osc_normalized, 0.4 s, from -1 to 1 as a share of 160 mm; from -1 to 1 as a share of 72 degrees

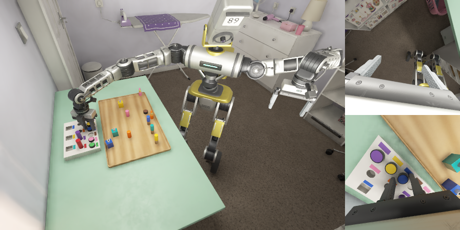R 535 -520 47, 0 0 -100, -24 97 0, 37. L 283 372 297, 0 0 -100, 0 -100 0, 110. Base. Camera 1014 147 781, -69 -27 -67, -38 92 3

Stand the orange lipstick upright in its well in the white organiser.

[-0.008, 0.008, 0.075, 0.000, 0.000, 0.000, 0.32, 0.000, 0.000, 0.000, 0.000, 0.000, 0.000, -1.00, 0.000, 0.000, 0.000]
